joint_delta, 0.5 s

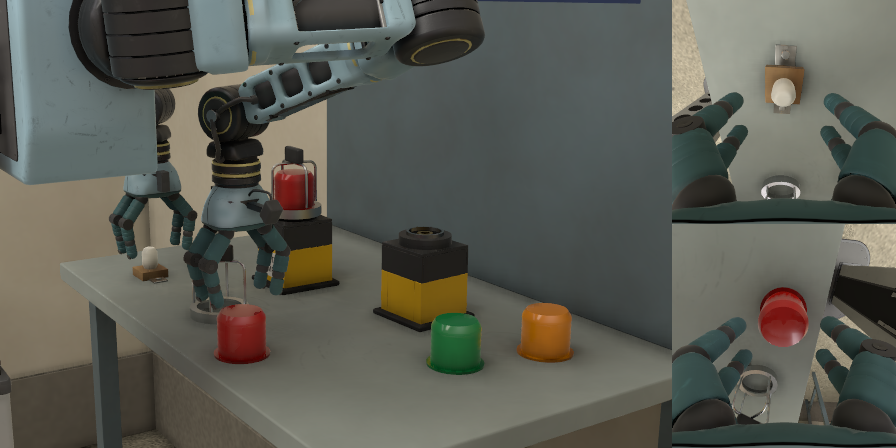R joints 96 16 -117 131 -103 67 111, 246 -24 88, 0 0 -100, -100 -9 0, 68, tips 19 -43 131, 19 42 131, -19 42 131, -19 -42 131. L joints 85 99 -117 136 -114 68 46, 278 348 58, 0 0 -100, 100 7 0, 74, tips 19 45 131, 19 -46 131, -19 -47 131, -19 47 131. Torso joints 779. Base. Camera -269 -1104 453, 51 83 -23, 85 -52 0

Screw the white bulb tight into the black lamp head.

R500500500500500500500501t500499500i500501500m500501500r500500500 L477473480476473461517465t500484500i500518500m500519500r500481500 B500500500
